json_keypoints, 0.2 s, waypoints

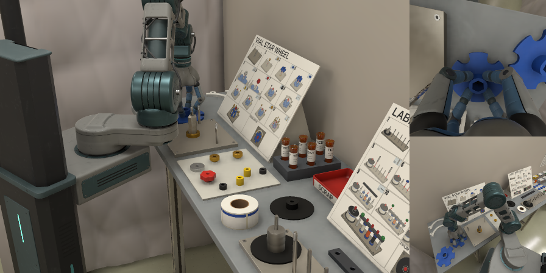R 465 74 29, 0 0 -100, 90 44 0, 36, tips 0 -27 158, 27 0 158, 0 28 157, -28 0 157. Base. Camera -757 -1177 687, 66 63 -40, 68 -73 -4
{"arm": {"points": [465.1, 73.7, 148.8, 440.3, 61.6, 28.7, 490.6, 86.1, 28.9], "thumb": [0.0, -26.5, 157.7], "index": [27.2, 0.0, 157.9], "middle": [0.0, 28.4, 157.4], "ring": [-27.8, 0.0, 157.3]}, "base": [0.0, 0.0, 0.000]}

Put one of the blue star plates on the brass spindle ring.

{"arm": {"points": [465.2, 73.9, 150.8, 448.5, 65.8, 30.7, 482.3, 81.9, 30.8], "thumb": [0.0, -8.3, 149.7], "index": [-0.3, 0.0, 144.5], "middle": [0.0, 2.2, 145.1], "ring": [-1.4, 0.0, 145.1]}, "base": [0.2, 0.0, 0.001]}
